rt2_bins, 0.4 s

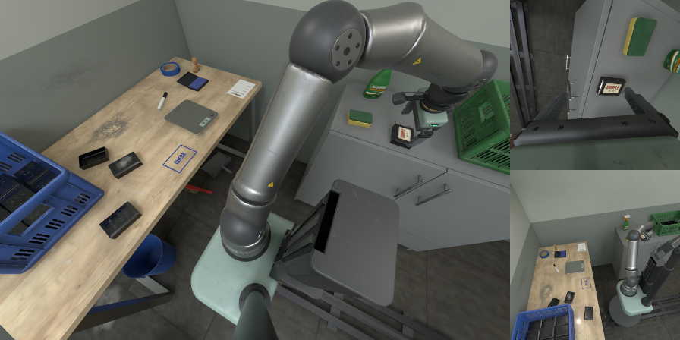R -304 -503 199, -15 -32 -93, 34 -90 26, 110. Base. Camera -37 89 615, 23 -46 -86, -90 -45 0

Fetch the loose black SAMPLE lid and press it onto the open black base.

0 111 111 117 131 152 202 0 128 128 128
